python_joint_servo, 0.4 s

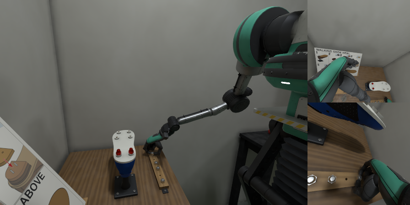R joints -20 25 9 88 8 -39 33, 343 -450 14, -1 0 -100, 86 -50 -1, 5, tips 17 33 106, 18 62 107, 6 43 71, -10 41 63, -21 39 57. L joints 71 18 -25 100 57 -106 85, 498 30 646, -4 -73 -68, -93 -22 29, 96, tips 15 12 123, 21 -106 124, 4 -106 125, -13 -107 122, -28 -104 102. Torso joints 428. Base. Camera 514 262 494, -23 -94 -24, -97 23 2
right.servo_j([-0.346, 0.437, 0.149, 1.534, 0.134, -0.679, 0.580])
right.gripper.move(0.005)
right.move_thumb(0.017, 0.033, 0.106)
right.move_index(0.018, 0.062, 0.107)
right.move_middle(0.006, 0.043, 0.071)
right.move_ring(-0.010, 0.041, 0.063)
right.move_little(-0.021, 0.039, 0.057)
left.servo_j([1.234, 0.313, -0.437, 1.738, 0.990, -1.842, 1.490])
left.gripper.move(0.096)
left.move_thumb(0.015, 0.012, 0.123)
left.move_index(0.021, -0.106, 0.124)
left.move_middle(0.004, -0.106, 0.125)
left.move_ring(-0.013, -0.107, 0.122)
left.move_little(-0.028, -0.104, 0.102)
torso.move(0.428)
base.move(0.000, 0.000, 0.000)

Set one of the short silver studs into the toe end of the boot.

right.servo_j([-0.403, 0.469, 0.192, 1.688, 0.174, -0.789, 0.581])
right.gripper.move(0.002)
right.move_thumb(0.017, 0.035, 0.105)
right.move_index(0.018, 0.061, 0.107)
right.move_middle(0.006, 0.043, 0.069)
right.move_ring(-0.010, 0.041, 0.062)
right.move_little(-0.021, 0.040, 0.055)
